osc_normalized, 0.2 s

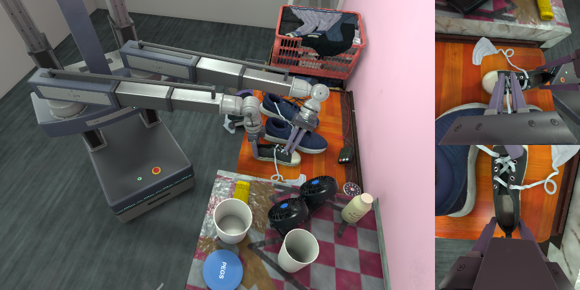R 571 415 32, 15 14 -98, 69 -72 0, 48. L 657 503 76, 22 -57 -79, -69 -67 29, 12. Camera 1034 -57 912, -52 31 -80, 53 85 -1

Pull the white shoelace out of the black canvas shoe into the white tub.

[0.000, 0.000, 0.000, 0.000, 0.000, 0.000, 0.03, -0.001, -0.003, -0.023, 0.035, 0.009, 0.000, 0.71]
